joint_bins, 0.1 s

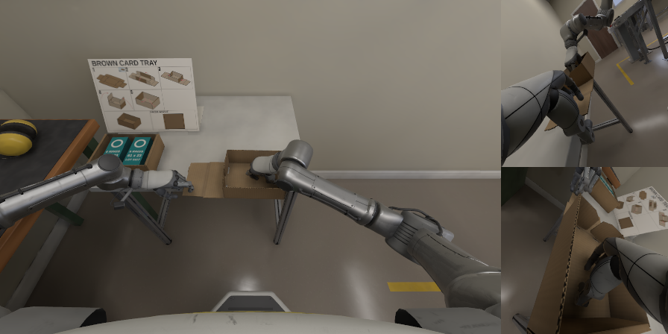R joints 31 31 -52 110 37 -64 -6, 564 -42 4, 16 -8 -98, 36 93 -2, 16, tips 16 27 120, 18 71 120, 7 47 78, -11 44 71. L joints 24 66 -47 107 122 -38 -74, 501 243 8, 9 -39 -92, -19 90 -40, 29, tips 14 -19 122, 17 -82 124, 7 -47 80, -11 -43 71. Torso joints 757. Base. Head 0 52. Camera 126 2 649, 61 0 -79, 0 -100 0

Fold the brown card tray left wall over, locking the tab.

128 128 128 128 128 128 128 102 127 127 128 127 130 128 128 128 128 128 128 128 128 128 128 128 128 129 128 57 128 129 128 128 128 128 128 128 128 128 128 128 128 128 128 128 128 128
